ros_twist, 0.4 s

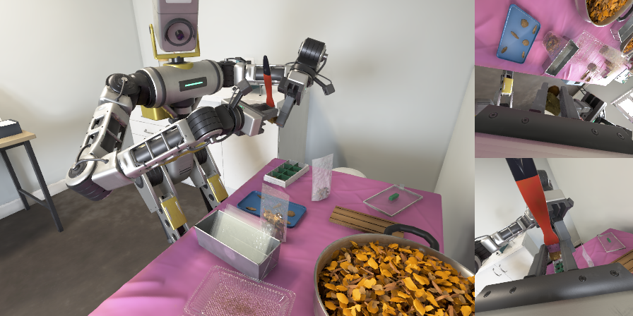R 439 -27 332, 5 100 -7, 97 -7 -25, 25. L 456 8 296, -4 -61 -79, 44 -73 53, 23. Base. Camera 845 -591 520, -62 66 -42, 74 67 -4

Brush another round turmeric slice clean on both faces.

right_twist: {linear: {x: -0.002, y: -0.001, z: 0.041}, angular: {x: 0.00, y: 0.00, z: 0.00}}
right_gripper: {position: 0.015}
left_twist: {linear: {x: 0.000, y: 0.000, z: 0.000}, angular: {x: 0.00, y: 0.00, z: 0.00}}
left_gripper: {position: 0.022}
cmd_vel: {linear: {x: 0.000, y: 0.000}, angular: {z: 0.000}}
